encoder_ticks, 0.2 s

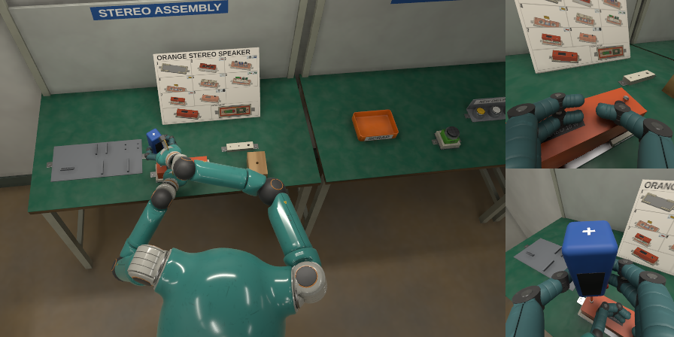R joints 120 4 -58 78 34 -69 143, 521 338 215, 62 61 -50, 71 -70 2, 35, tips 0 -25 144, 12 27 146, -12 27 146. L joints 33 30 6 137 -163 69 -73, 558 248 71, 92 -14 -37, -15 -99 -1, 14, tips 0 16 129, 12 -15 131, -12 -15 131. Torso joints 346. Base. Camera -343 -63 1591, 51 3 -86, 14 -99 5
3408,2095,1389,2940,2431,1266,3680,35,0,-25,144,12,27,146,-12,27,146,2421,2392,2114,3604,191,2835,1222,14,0,16,129,12,-15,131,-12,-15,131,346,0,0,2048

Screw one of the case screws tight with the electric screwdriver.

3406,2092,1387,2933,2433,1267,3679,20,0,11,126,12,-6,133,-12,-6,132,2417,2390,2113,3599,192,2831,1222,14,0,16,129,12,-15,130,-12,-17,132,346,0,0,2048
